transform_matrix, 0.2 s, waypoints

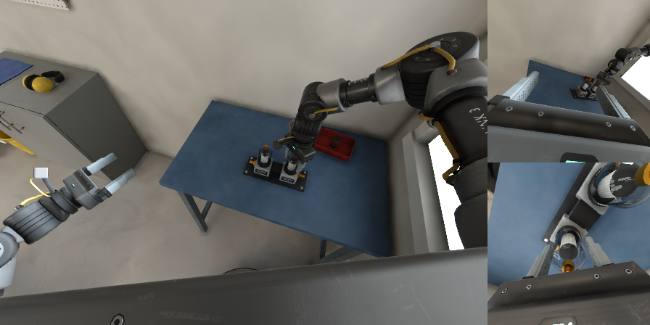R 536 -234 110, 0 0 -100, 92 39 0, 63. L 459 303 283, 71 -70 -7, -67 -70 24, 110. Camera 121 -7 757, 55 -5 -83, -9 -100 0
right matrix: -0.387 0.922 0.002 0.536 0.922 0.387 0.000 -0.234 -0.001 0.002 -1.000 0.110; gripper: 0.063
left matrix: 0.220 -0.667 0.712 0.459 0.127 -0.704 -0.699 0.303 0.967 0.244 -0.070 0.283; gripper: 0.110

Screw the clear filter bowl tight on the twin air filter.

right matrix: -0.392 0.920 0.001 0.536 0.920 0.392 0.000 -0.234 0.000 0.001 -1.000 0.109
left matrix: 0.218 -0.659 0.720 0.459 0.130 -0.711 -0.691 0.303 0.967 0.244 -0.070 0.283
